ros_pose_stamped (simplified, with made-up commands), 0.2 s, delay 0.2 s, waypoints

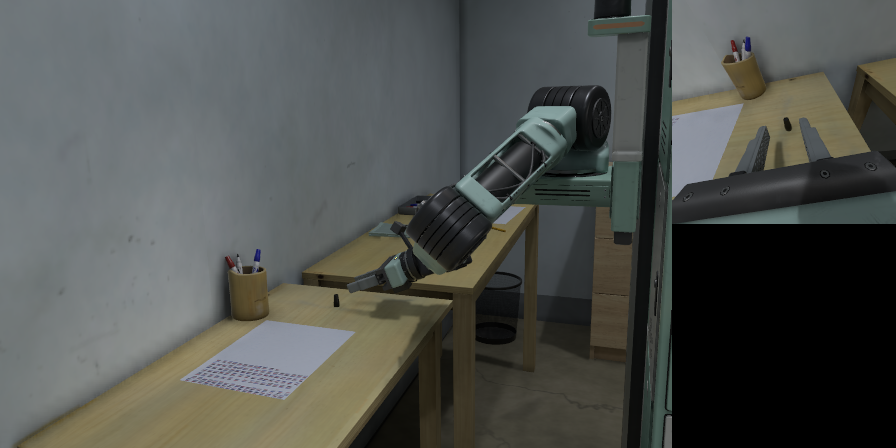R 648 -83 58, 92 8 -37, 9 -100 0, 42. Camera 110 1148 498, 42 -88 -22, -91 -42 -5
pose: {position: {x: 0.6482, y: -0.0831, z: 0.0578}, orientation: {x: -0.828, y: -0.036, z: -0.559, w: 0.024}}
gripper: {position: 0.0424}

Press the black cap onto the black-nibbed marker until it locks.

pose: {position: {x: 0.6669, y: -0.0820, z: 0.0461}, orientation: {x: -0.828, y: -0.036, z: -0.559, w: 0.024}}
